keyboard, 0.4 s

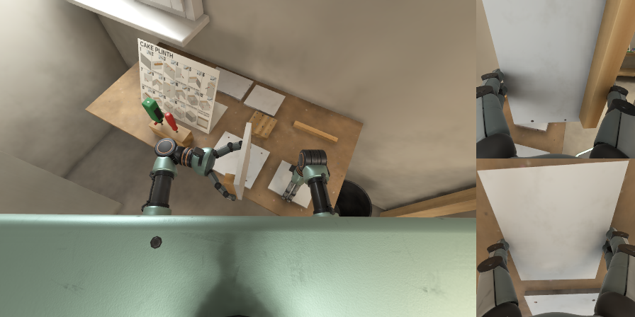R 238 811 264, 0 100 0, -49 0 -87, 126, tips 0 -81 142, 12 80 143, -12 80 143. L 7 543 215, 96 -5 -28, -27 11 -96, 126, tips 0 82 140, 12 -82 142, -12 -82 142. Base. Camera 830, 0 91 42, 100 0 0

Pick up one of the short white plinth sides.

R> r29 thumb 0 -3 0 index 0 3 0 middle 0 2 0
